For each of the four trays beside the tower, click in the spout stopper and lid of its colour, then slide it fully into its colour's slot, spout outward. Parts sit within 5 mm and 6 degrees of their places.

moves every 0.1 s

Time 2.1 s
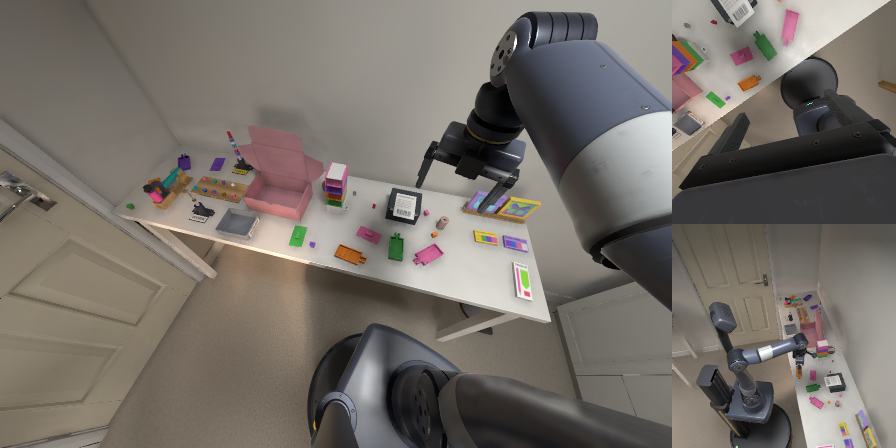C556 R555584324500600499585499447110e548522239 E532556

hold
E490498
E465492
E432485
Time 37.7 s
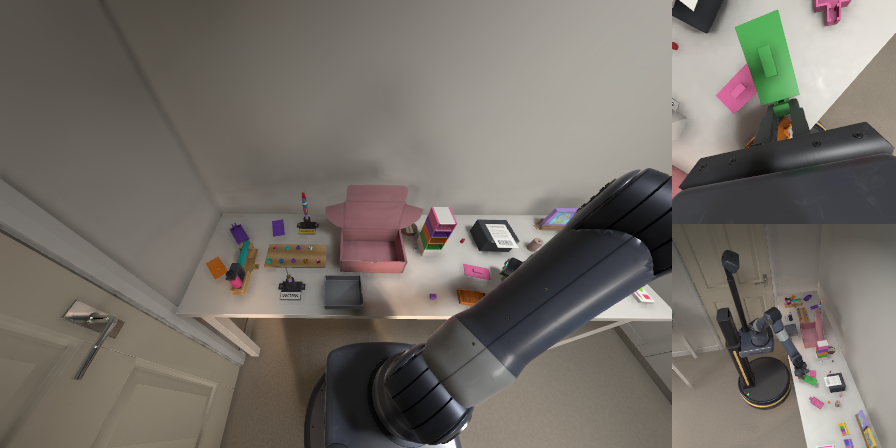C549 R637671332515597520579500439019e587546293 E500549

R457497491500490500500
R460504491500490500500
R468505493500492500500
R479504495500495500500
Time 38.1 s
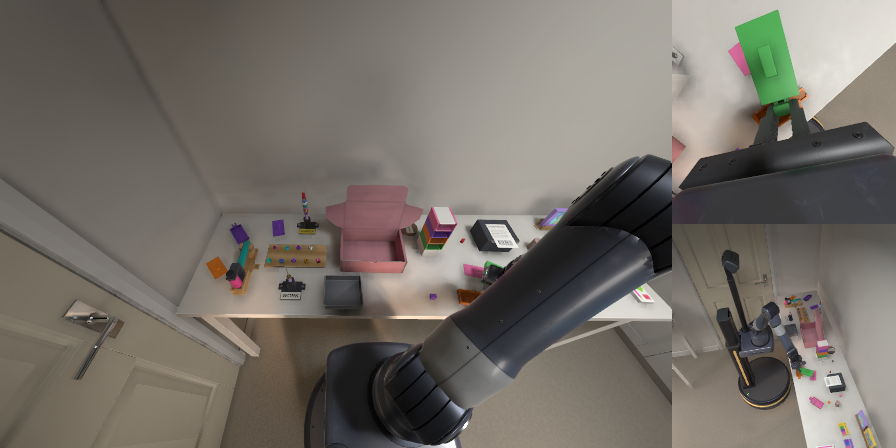C549 R622671329513597522586500449019e580541291 E500549

R489502497500497500500
hold
hold
R500500500
hold
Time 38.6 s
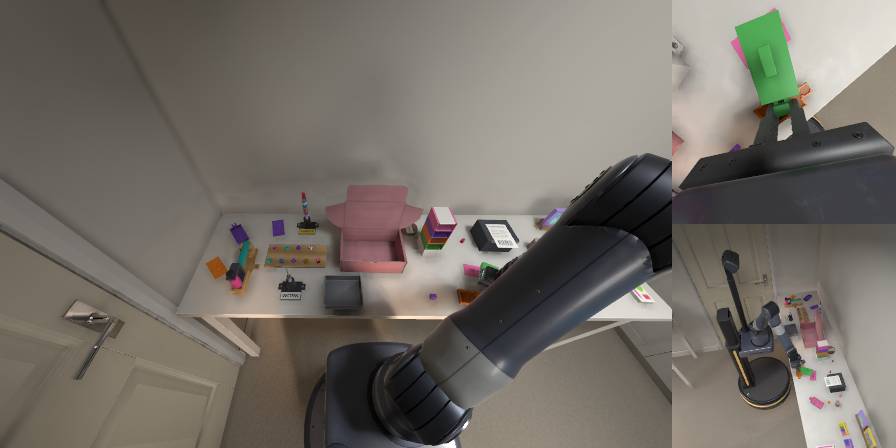C549 R620672328512597522587500451019e580541291 E500549

hold
hold
R500500500
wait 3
R492500501500496500500
R484500502500492500500
R476500503500488500500
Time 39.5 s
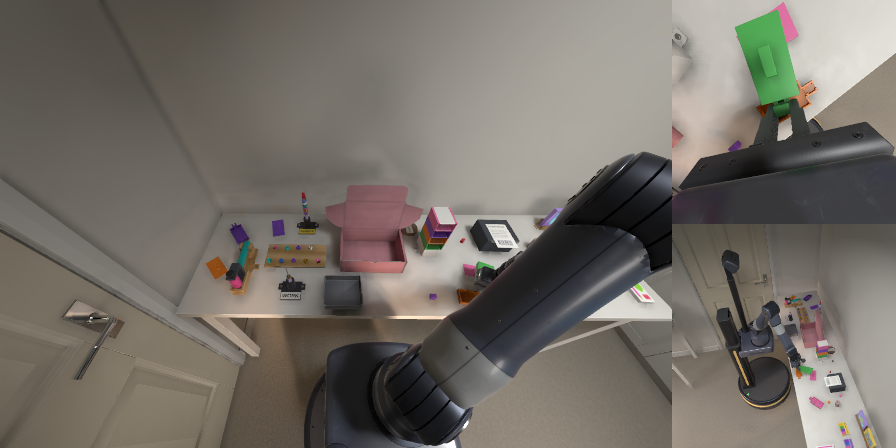C549 R617672329511597523590500456019e578540291 E500549

R470501505501486500500
R467502506501485501500
R467501508500484501500
R466501510500483500500
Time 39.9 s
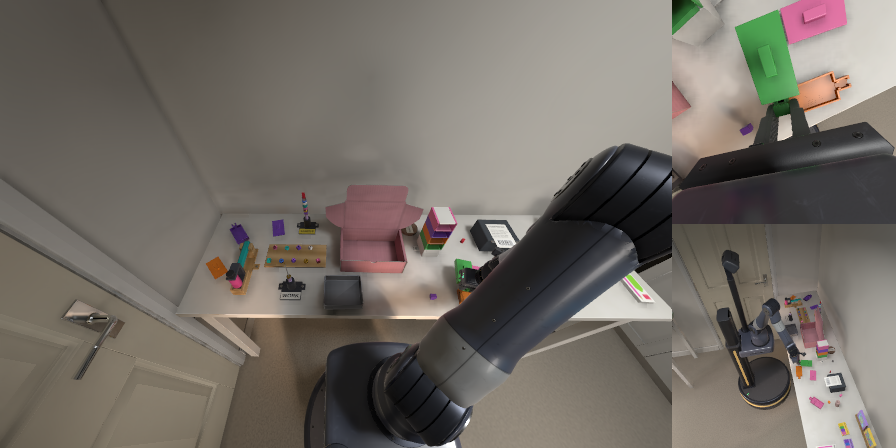C549 R602673332504597525598501481019e573539294 E500549

R466501512500483500500
R474501518500487500500
R482500523500491500500
R491500522
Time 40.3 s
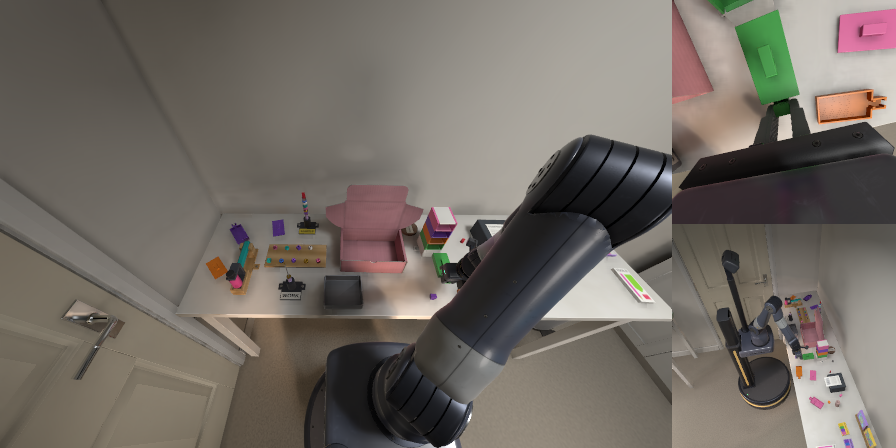C549 R592673339500597525600500498019e569539298 E500549

R498499519
R500499516
R500499513
R500499507
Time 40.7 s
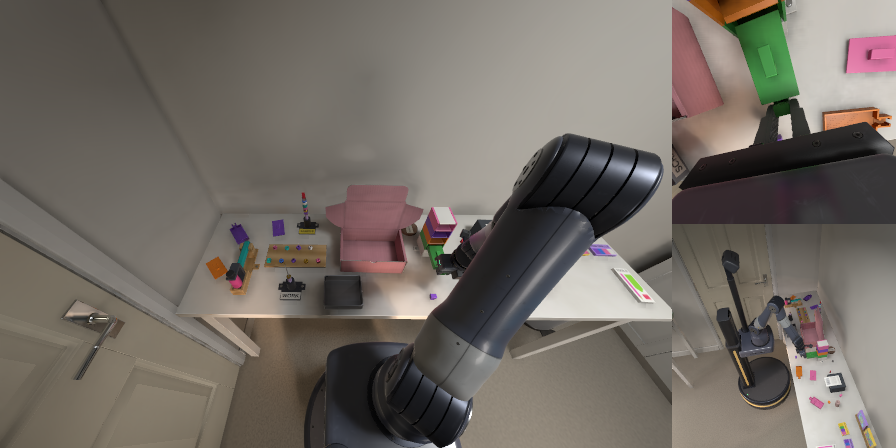C549 R591673347500597525600500498019e569541302 E500549

hold
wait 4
R500500499
hold
hold
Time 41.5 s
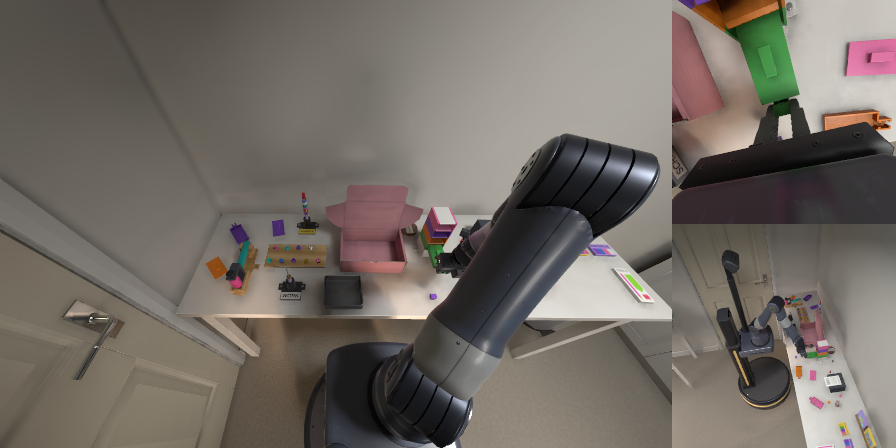C549 R592674347500597525600500498019e569541302 E500549

hold
R500499508
R500499516
R500500520
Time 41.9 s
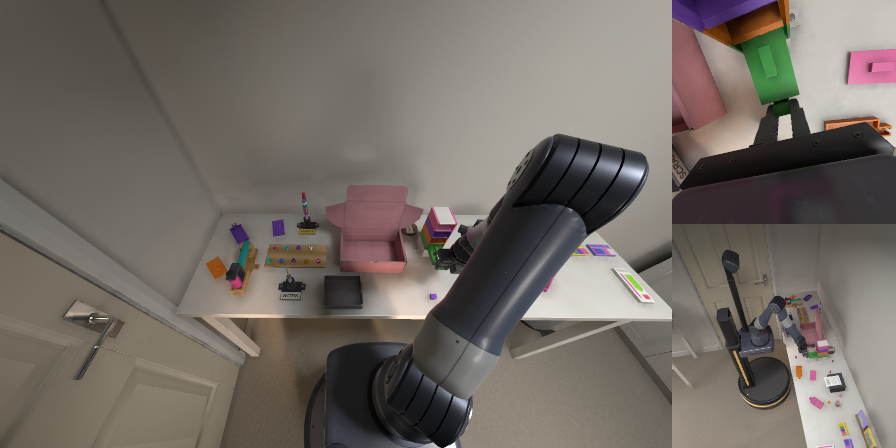C549 R592674352500597525600500498019e568541303 E500549

R501500521
R500500522
R500500521501500500500
R500500518
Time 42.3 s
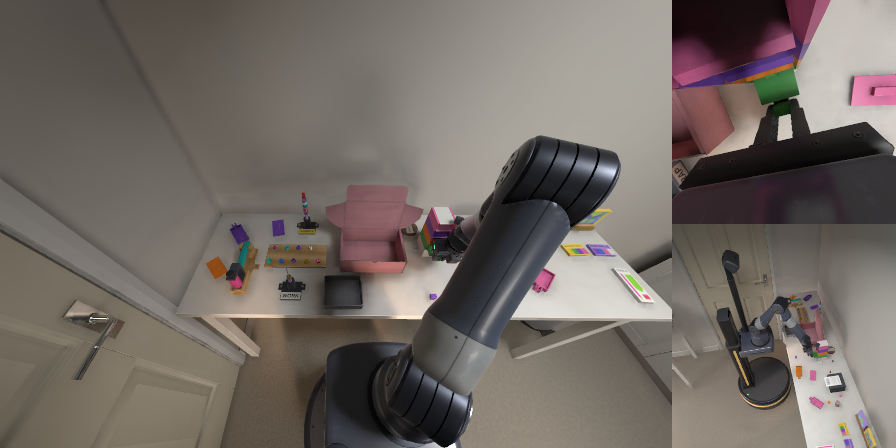C549 R592674361500597525600500499019e568544308 E500549

R500499515
R500499508
R500499502
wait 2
R500499500
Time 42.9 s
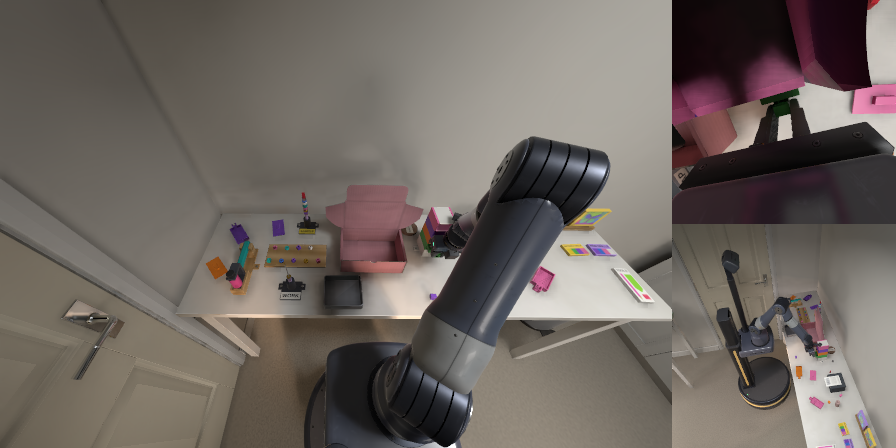C549 R592674364500597525600500499019e568545310 E500549

R500499499501500500521
hold
R500500499500500500500
R500500499
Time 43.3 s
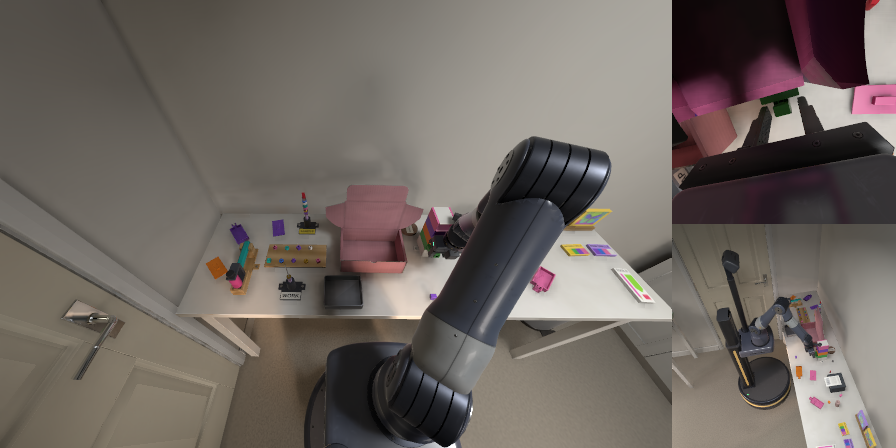C549 R592674364500597525600500499040e568545310 E500549

R500498498
R500491494
R500482489
R500471487
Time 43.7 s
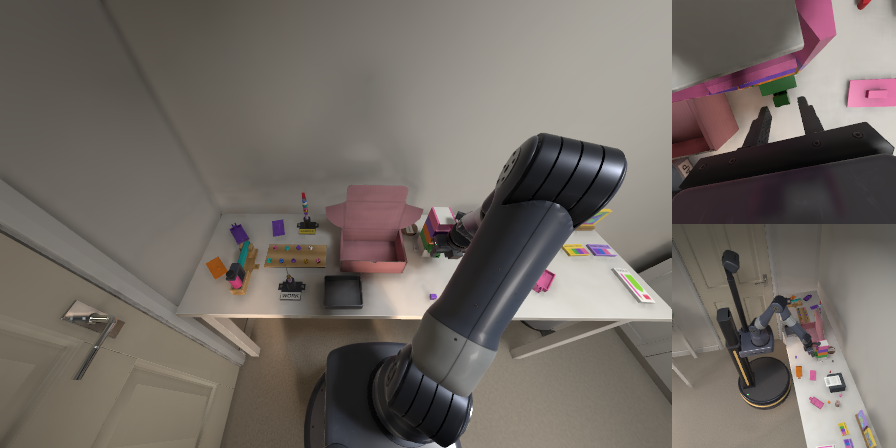C549 R592668361500597525600500499040e567542306 E500549

R500462488
R500457493
R500455497
R500457499
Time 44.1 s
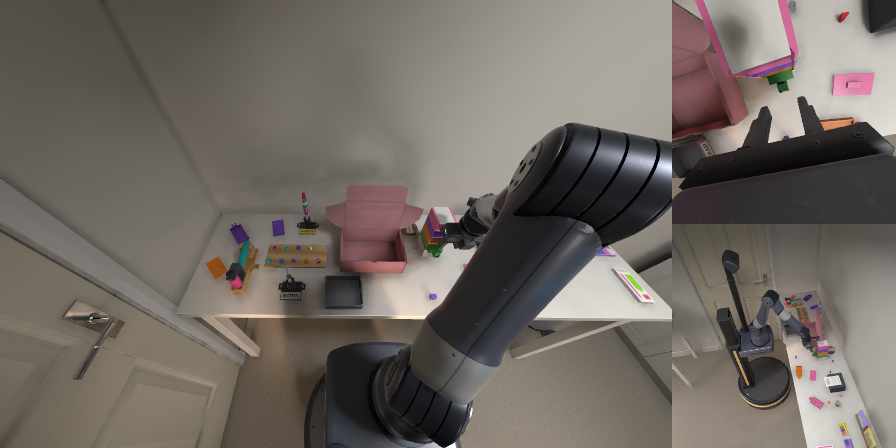C549 R592650359500597525600500499040e560534294 E500549

R500462499
R500471499
R500479500
R500490500
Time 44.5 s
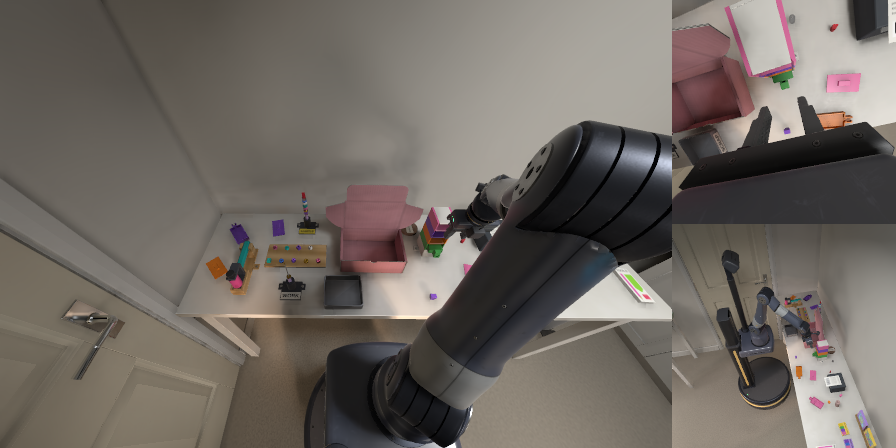C549 R592638359500597525600500499040e555530287 E500549

hold
R500500500
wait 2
B499495500
B497486500
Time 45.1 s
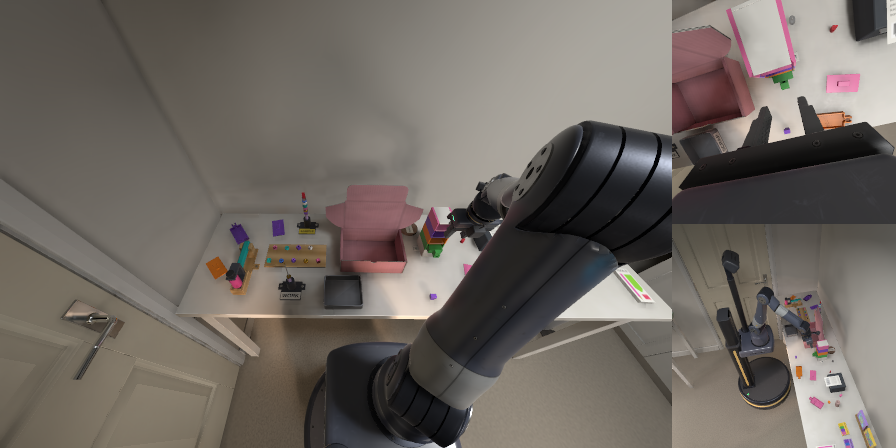C549 R592638359500597525600500499040e556530286 E500549

B495474500
B493464500
B491456500
B490449500
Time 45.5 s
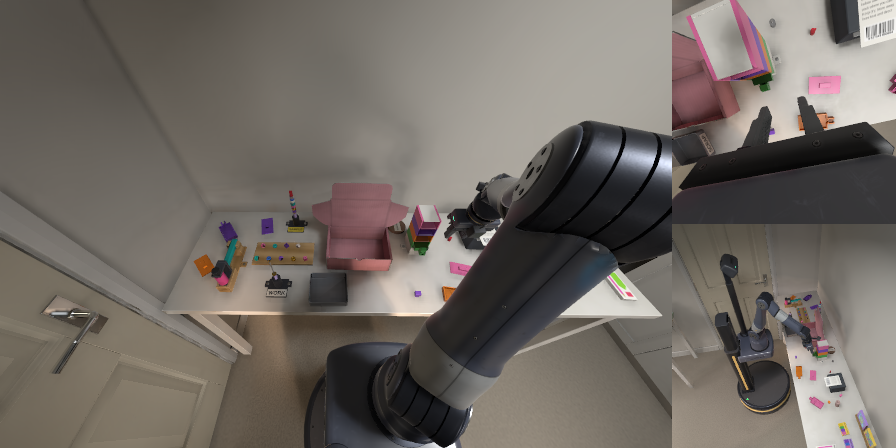C549 R592638359500597525600500499040e555530286 E500549

B489443500
B488438500
B487436499
B487435499
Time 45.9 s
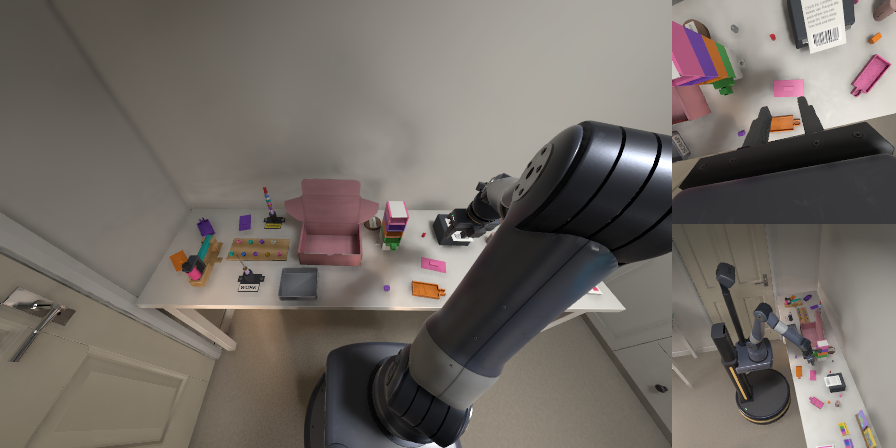C549 R592638359500597525600500499040e555530287 E500549

B487436500
B488439500
B489445500
B491452500
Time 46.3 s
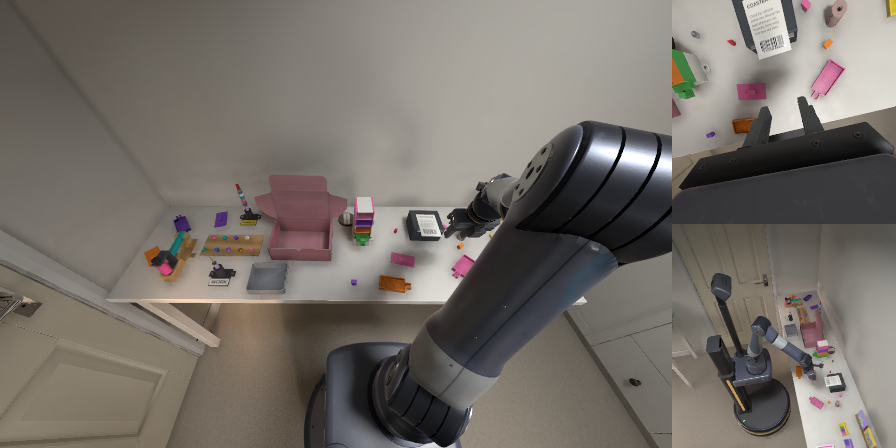C549 R592638359500597525600501499040e554530287 E500549

B492459500
B493467500
B495477500
B498488500
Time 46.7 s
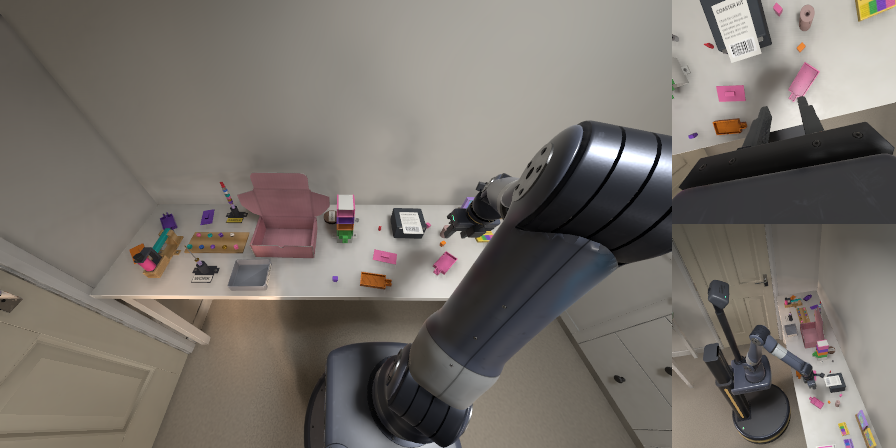C549 R592638359500597525600501499040e554530287 E500549

hold
hold
hold
hold
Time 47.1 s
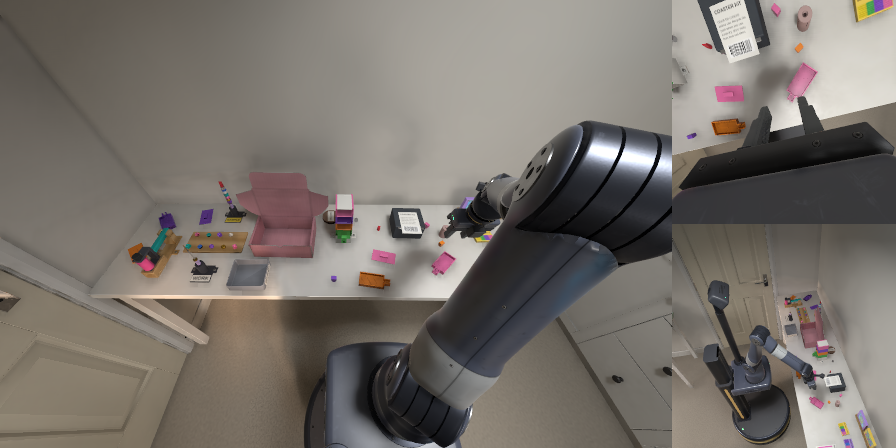C549 R592638359500597525600500499040e555530287 E500549

hold
hold
R504509507498497500500
R509520515496493500500
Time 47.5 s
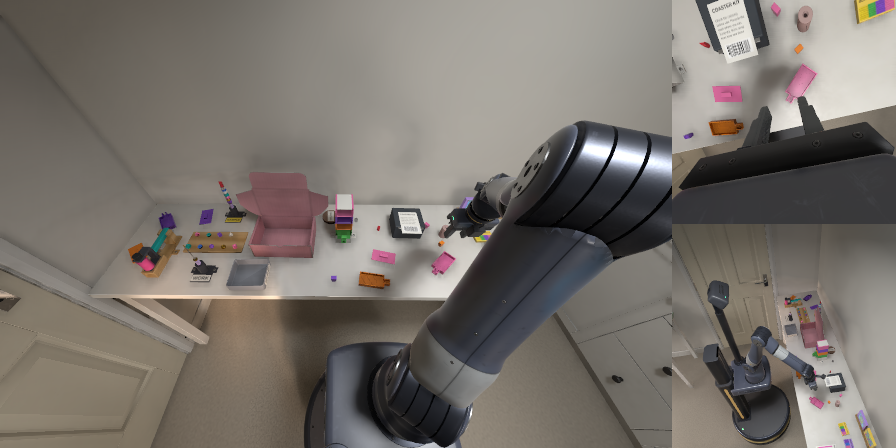C549 R593641361499597523600500502040e556531289 E500549

R513530523493490500500
R516536529492488499500
R518539531492487498500
R518539530492487498500
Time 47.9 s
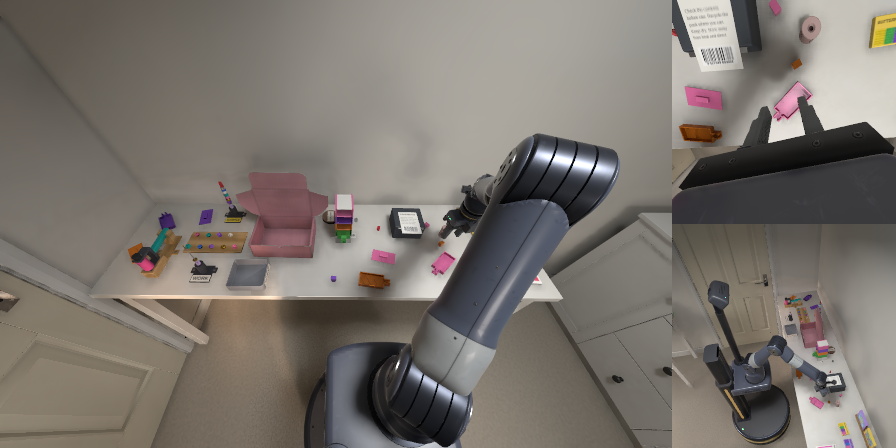C549 R601657373497599511598501521040e567543308 E500549

R517537529492487498500
R516534527493488497500
R513526521495491498500
R509517514497494498500
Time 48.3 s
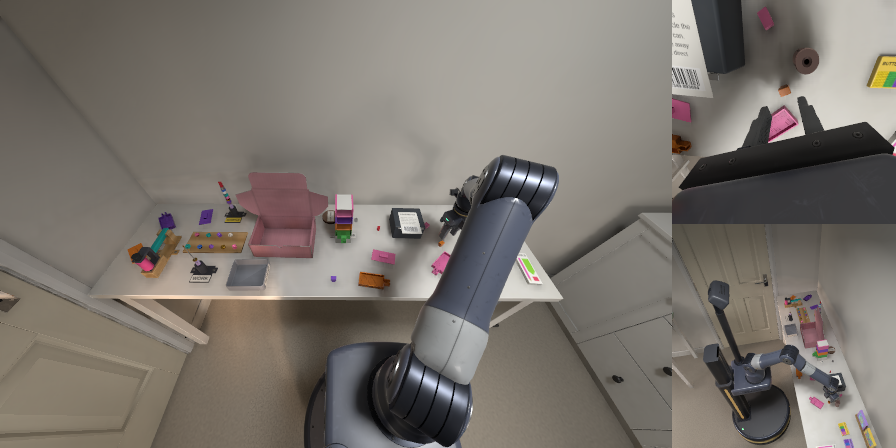C549 R607671384499600500593501536040e573560323 E500549

R505509507498496499500
hold
hold
hold
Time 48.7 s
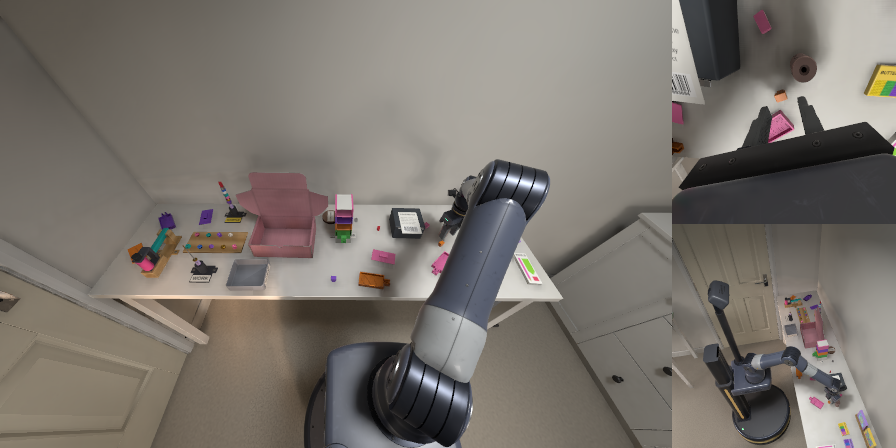C549 R608673385499600499592501539040e574564326 E500549

hold
hold
R497509498501498499500
R496519497501496499500
R497522498
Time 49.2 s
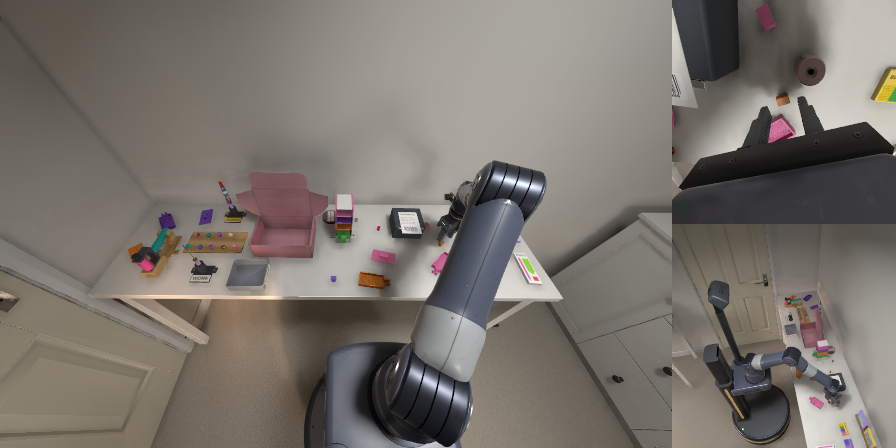C549 R607678385500600499591500542040e574565327 E500549

R498520499
R499516499
R500511499
R500505499
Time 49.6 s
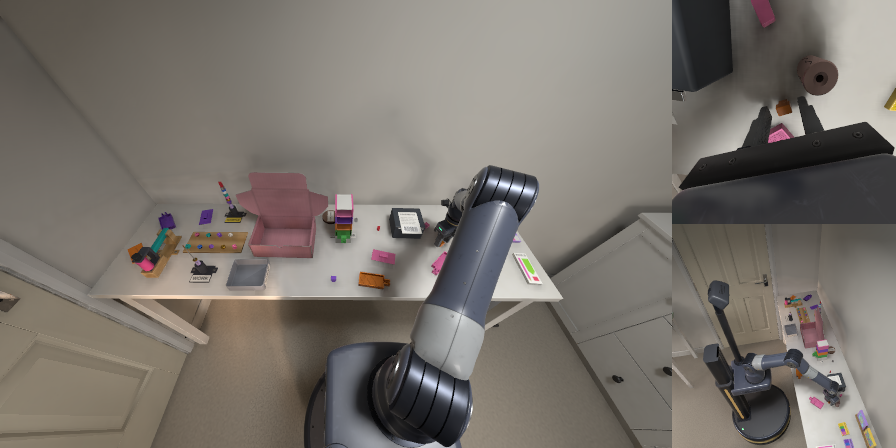C549 R606685385500600499591500542040e575569329 E500549

hold
hold
R500499499500499500460
hold
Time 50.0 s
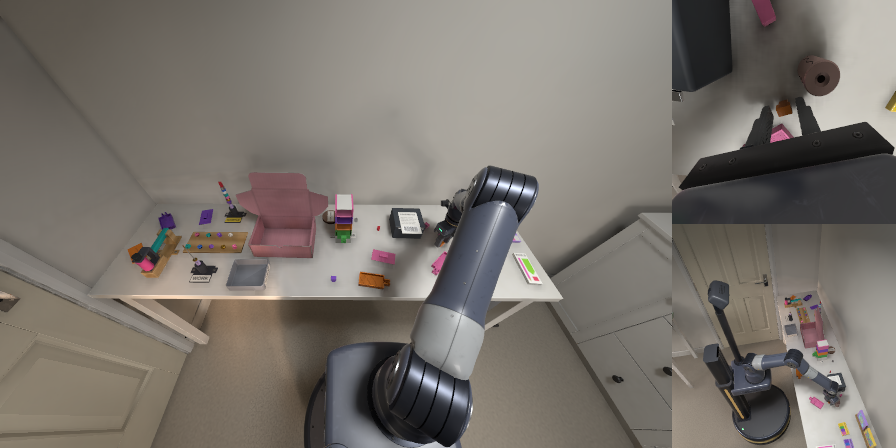C549 R606685384500600499591500543030e576569329 E500549

hold
hold
hold
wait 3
R499487498
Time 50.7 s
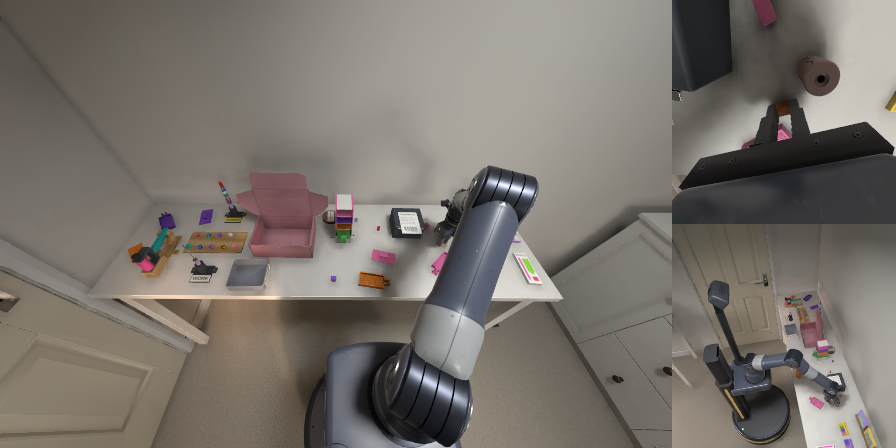C549 R606685384500600499591500543019e576569329 E500549

R496475494500498501500
R487470483500493501500
R477473471500489500500
R469479465500486500500
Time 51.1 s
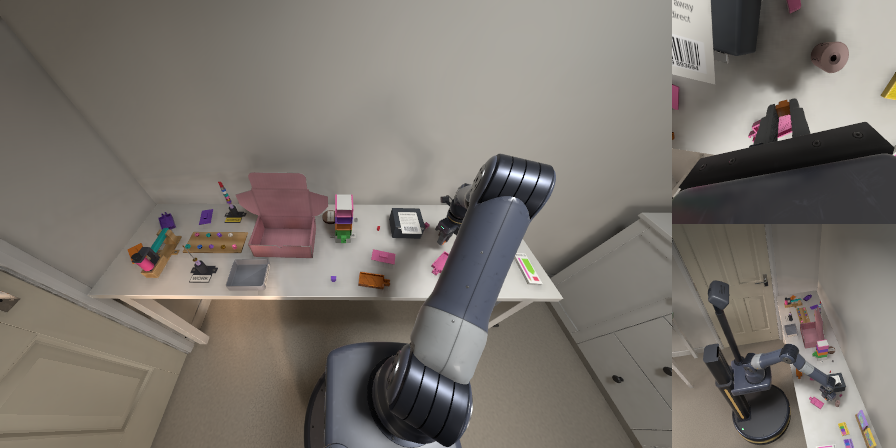C549 R601674378500600500586500551019e571558322 E500549

R465486464500483500500
R462492467500482500500
R459496469499482500500
R457499474499482500500
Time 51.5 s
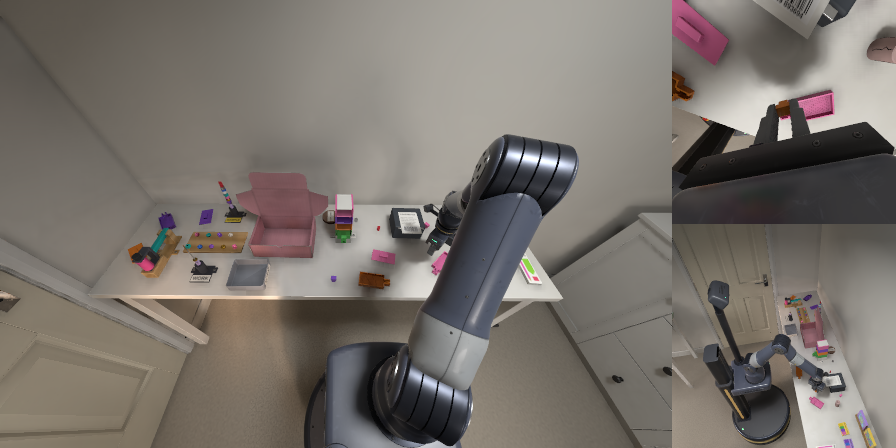C549 R584669363500600500570500572019e562546313 E500549

R456500478500482500500
R454499482500483501500
R452499486500483501500
R451500491500482500500
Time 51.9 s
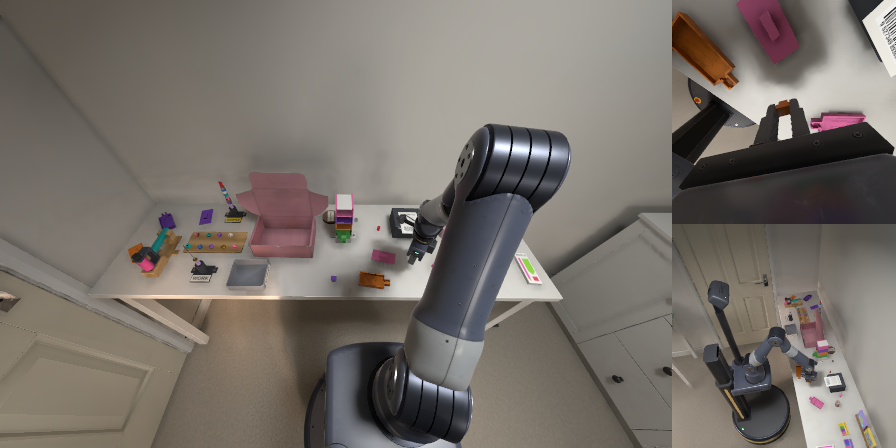C549 R564669355500600500548500588019e551540309 E500549

R451501494500482500500
R452503498500484501500
R455505501500486501500
R466507502500489501500
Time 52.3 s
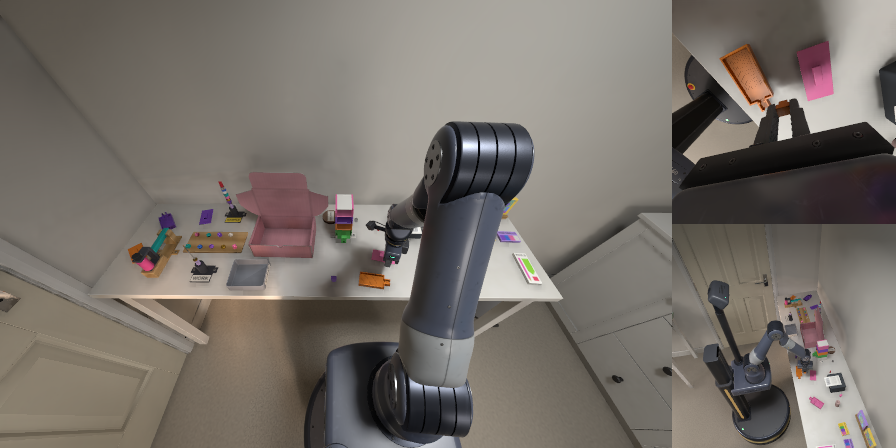C549 R543671354500600500524500597019e541539310 E500549

R478508503500492501500
R490506502
hold
hold
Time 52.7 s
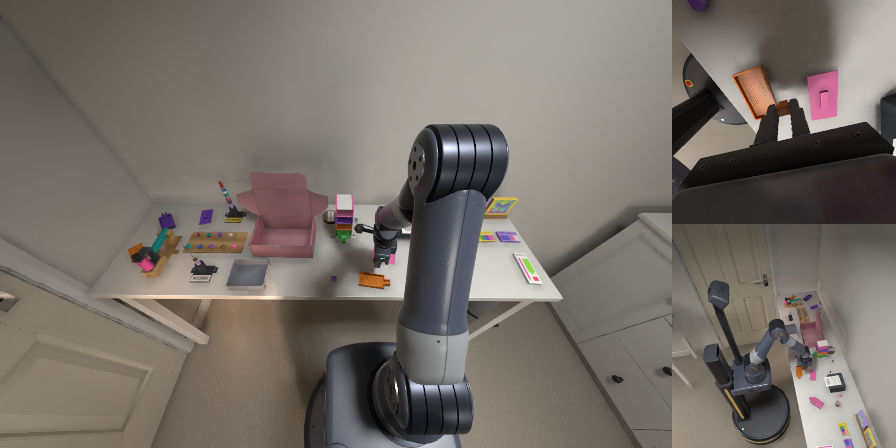C549 R537673355500600499517501598019e538541312 E500549

hold
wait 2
R502499500
hold
hold
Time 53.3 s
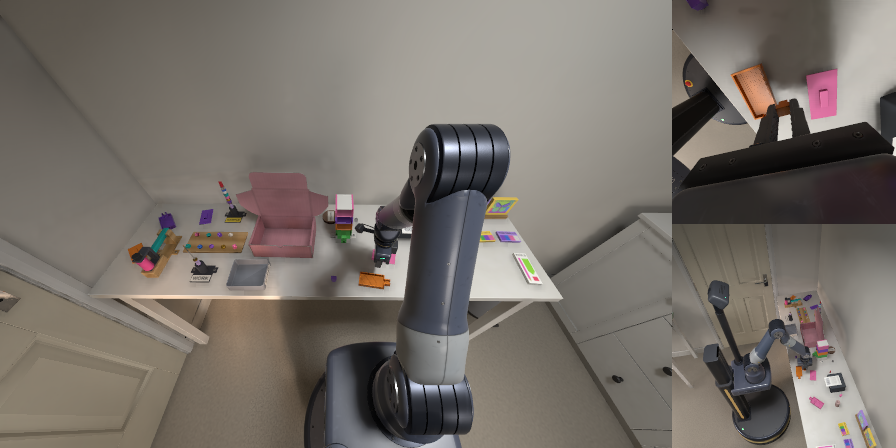C549 R538673355500600499517501598019e538541312 E500549

hold
R506501491
R512503481
R517506475500499499500
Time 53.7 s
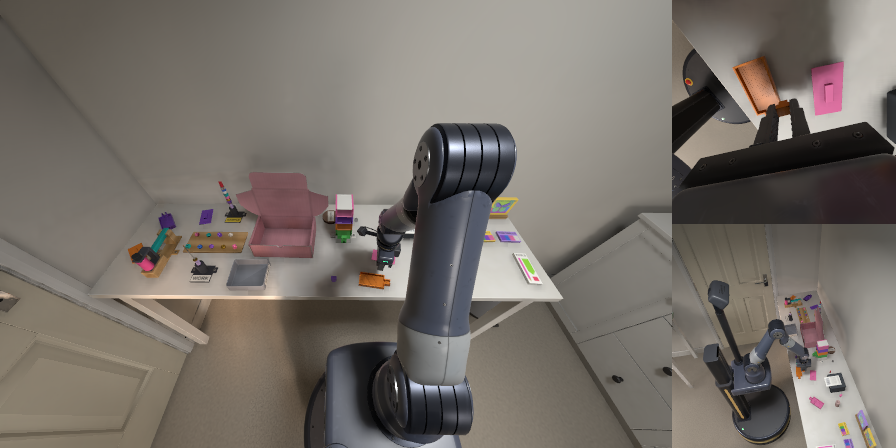C549 R540674351499600500517500598019e539540311 E500549

R518509474
R514511480
R508513488
R504513494
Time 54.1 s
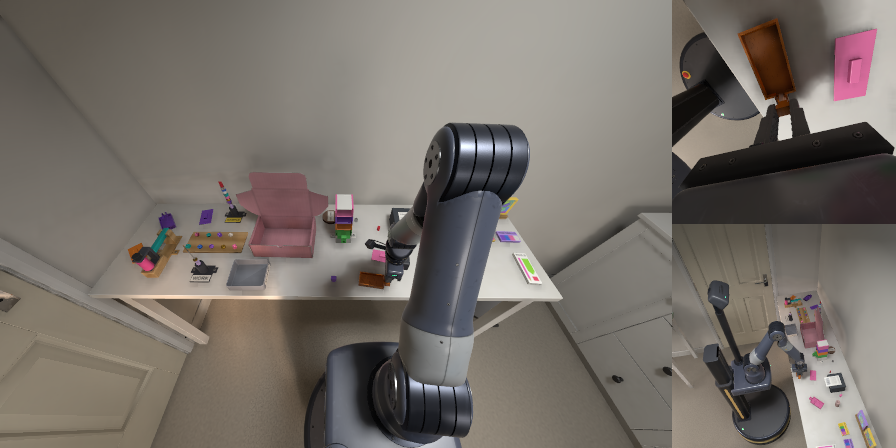C549 R546679343500600499517501599019e543541312 E500549

R501511498
R500510500
R500511500
R501507500
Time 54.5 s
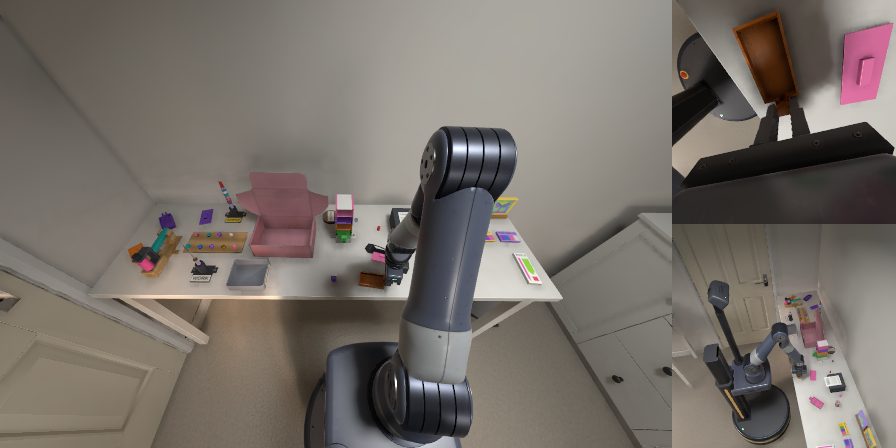C549 R546683343500600499517501599019e543543316 E500549

hold
hold
R500506499
R500508500
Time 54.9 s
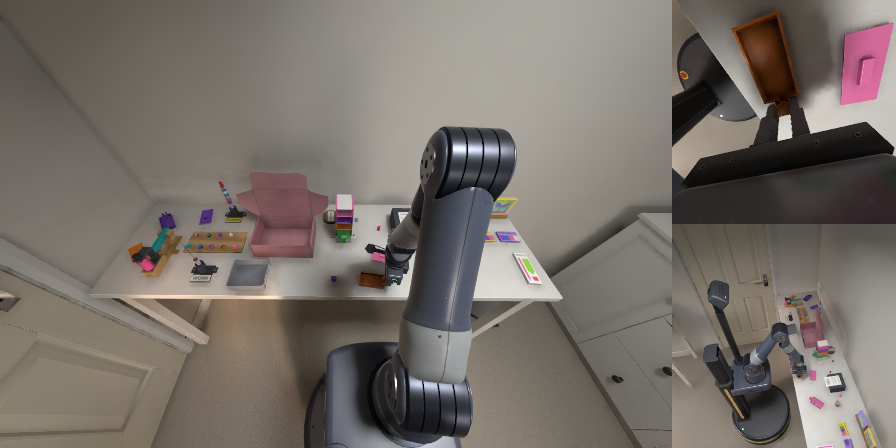C549 R546683343500600500517500599019e543544316 E500549

R500511500
R501513500
R501514500
R501515500
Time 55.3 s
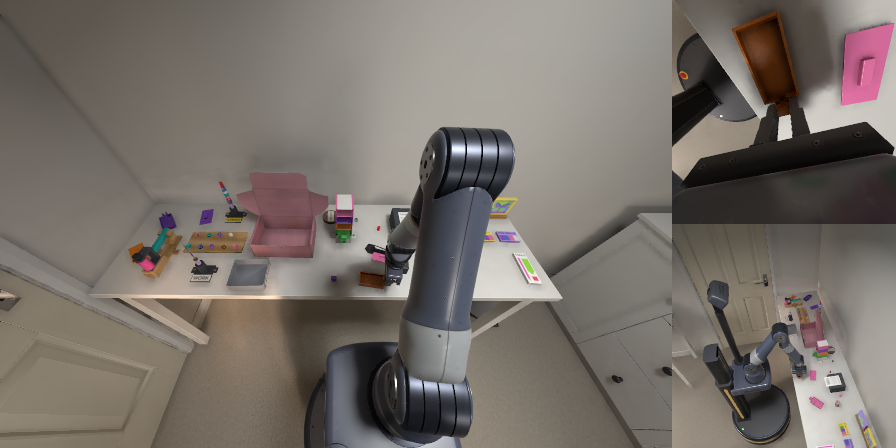C549 R546683343500600500517500599019e543544317 E500549

hold
hold
R501507500
R501500499
R501499499
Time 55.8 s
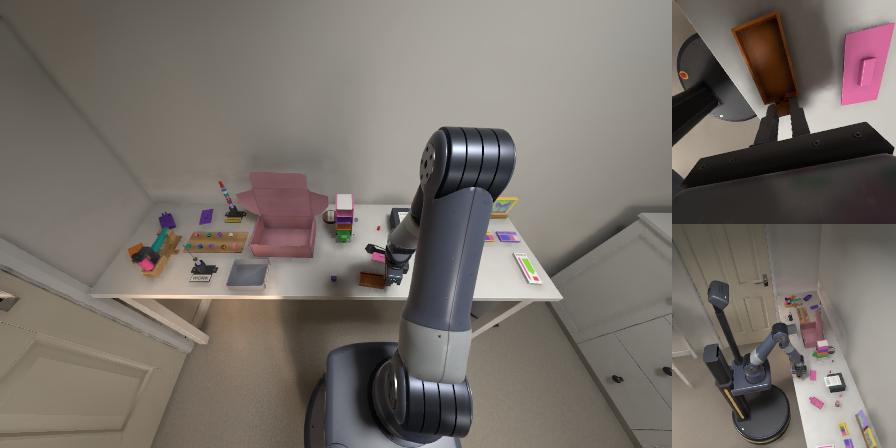C549 R546683343500600499517501599019e543543316 E500549

R500499500500500500521
hold
hold
hold
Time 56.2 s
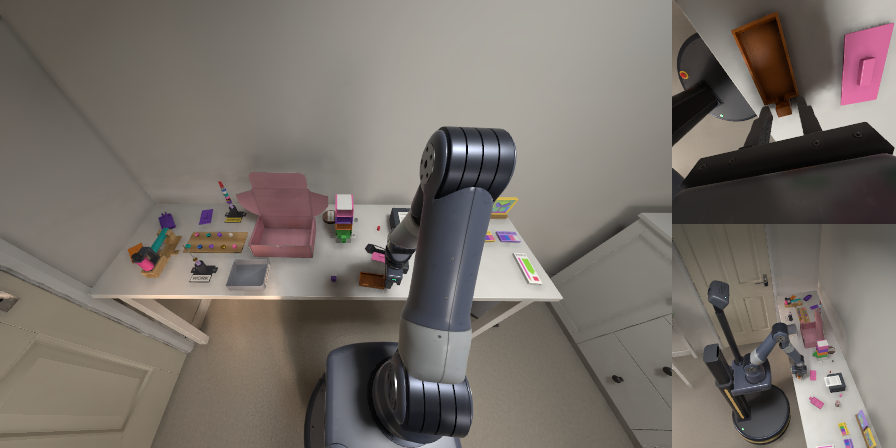C549 R546683343500600499517501599040e543544316 E500549

R500497499
R499487499
R496476500500501500500
R482470501500503500500
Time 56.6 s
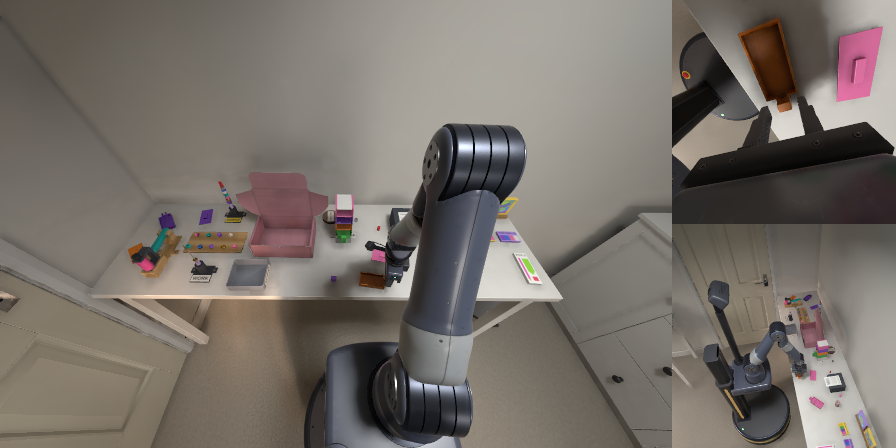C549 R545677343500600499517501599040e542540311 E500549

R467468503500505500500
R458469504500506500500
R456470504500507501500
R455470505500507501500
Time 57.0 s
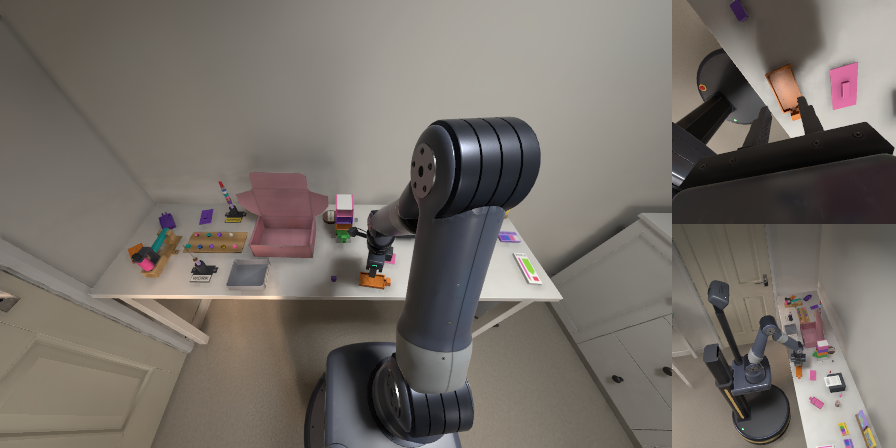C549 R528664345501600500526500597040e533533299 E500549

R456471504500507501500
R456471505500507501500
R455470505500507500500
R455470505500507500500
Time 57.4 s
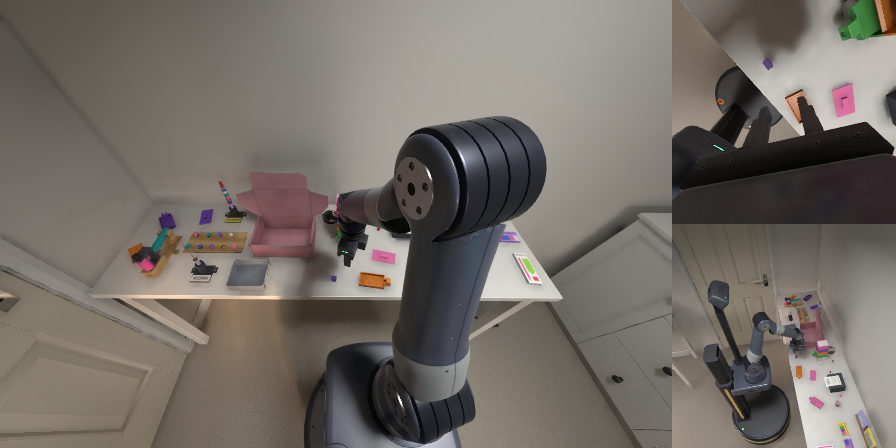C549 R509651347501600500536500593040e527531291 E500549

R455471504500507501500
R457472504500507501500
R462475504500506501500
R470480503499504501500
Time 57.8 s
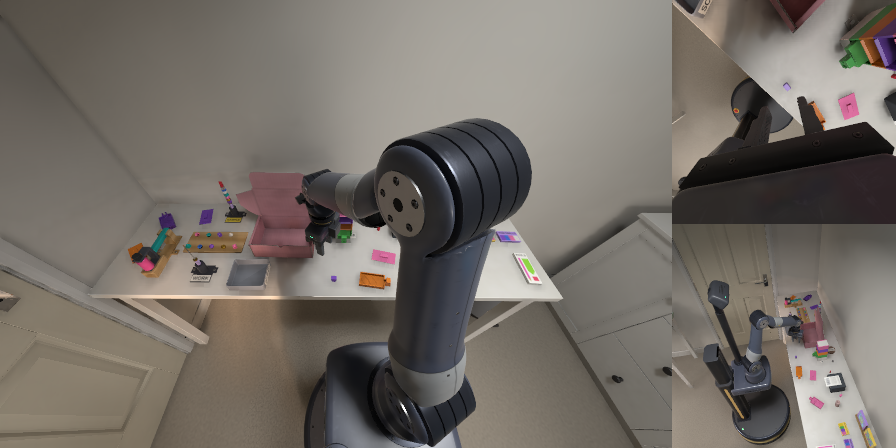C549 R490639349501600500546500589040e523530289 E500549

R480486502499503501500
R490493501
hold
hold
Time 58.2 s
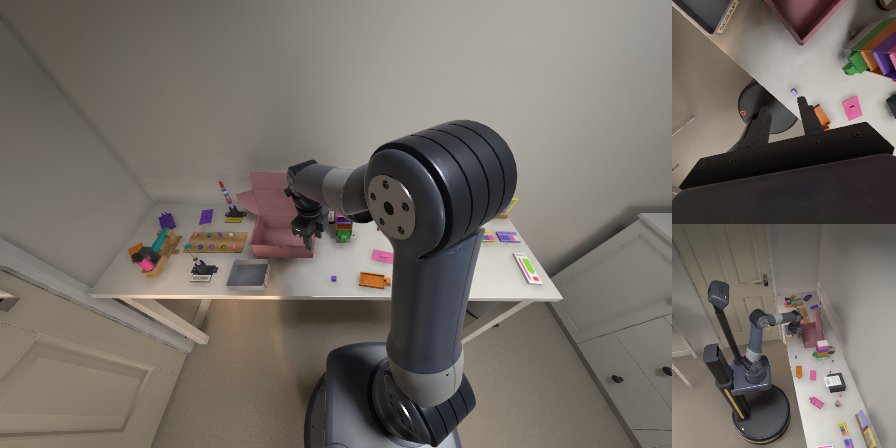C549 R484635350501600499548501588040e521531289 E500549

hold
hold
R501499500
B501505500
B502512500
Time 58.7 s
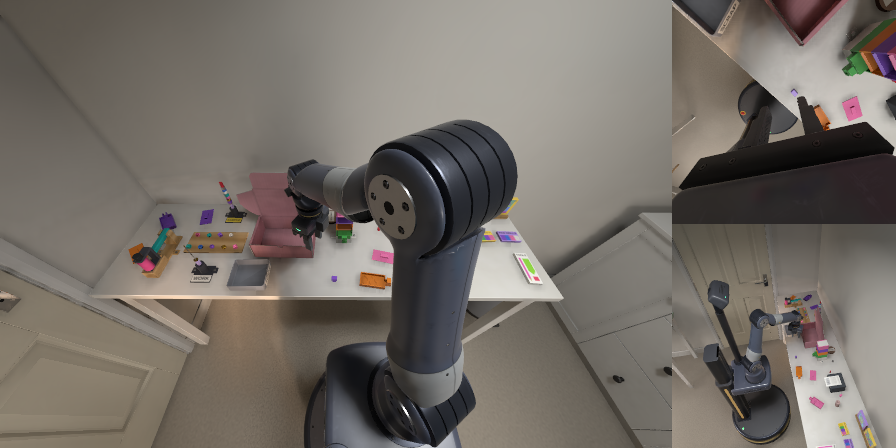C549 R484635350500600499548501588040e521531289 E500549

B503521500
B504529500
B505537500
B506543500
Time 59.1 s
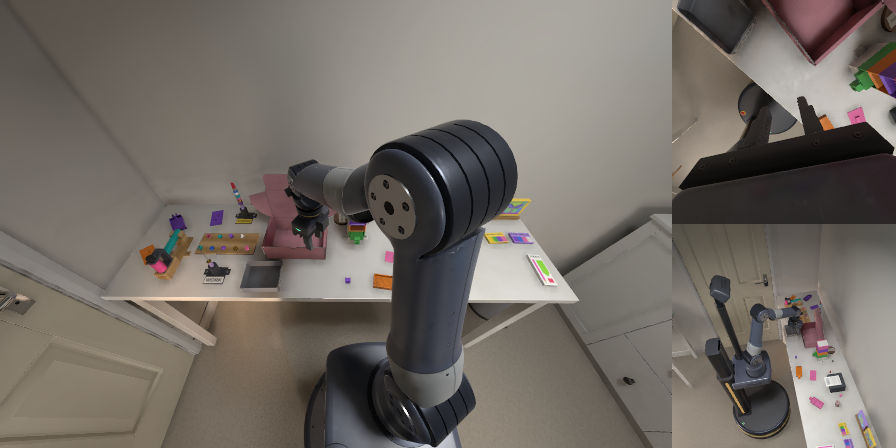C549 R484635350500600499548501588040e523531288 E500549

B507550500
B508555500
B509560500
B510564500
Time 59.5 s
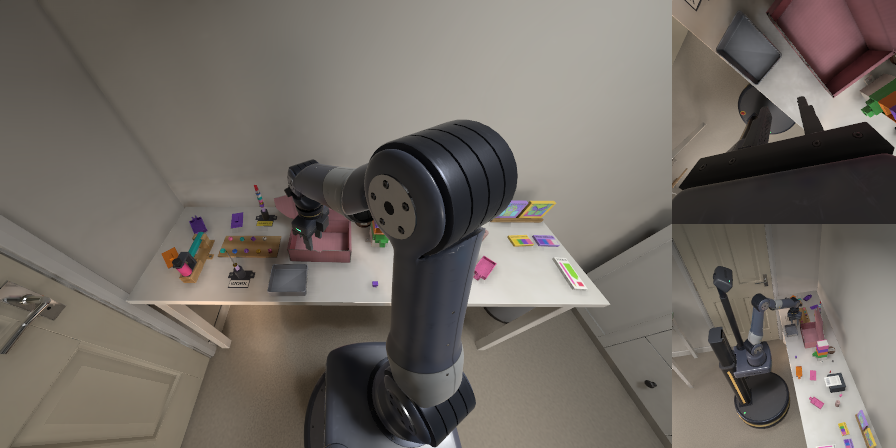C549 R484635350500600499548501588040e525531288 E500549

B510567500
B509568500
B509569500
B510568499
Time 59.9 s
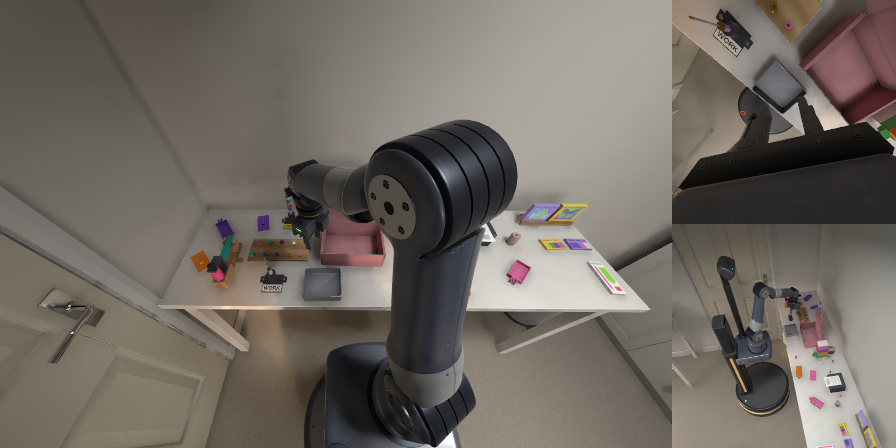C549 R484635350501600499548501588040e525531288 E500549

B510565499
B509563500
B508559500
B508555500
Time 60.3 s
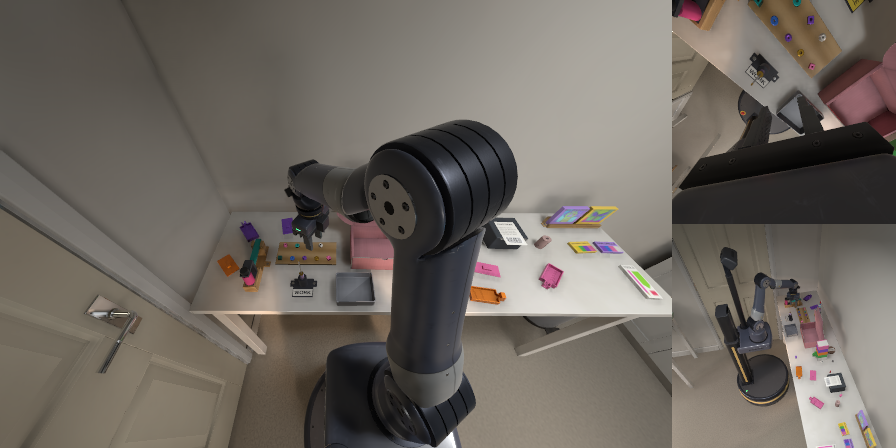C549 R484635350500600499548501588040e521531289 E500549

B507550500
B506542500
B505536500
B505529500
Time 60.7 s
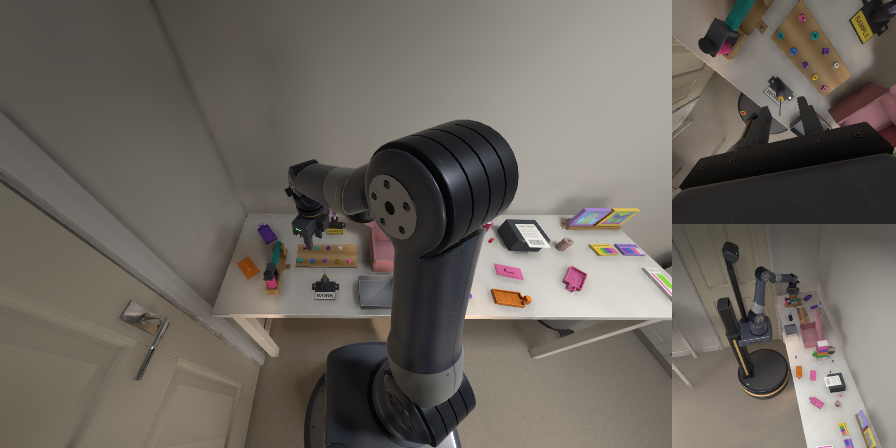C549 R484635350501600499548501588040e523531288 E500549

B503520500
B502512500
hold
hold
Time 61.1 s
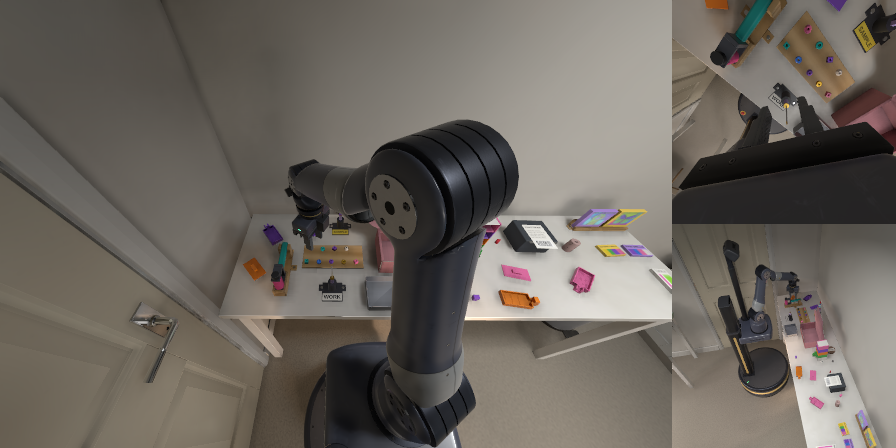C549 R484635350501600499548501588040e522531289 E500549

hold
hold
R489503501500502500500
R478507503500504500500
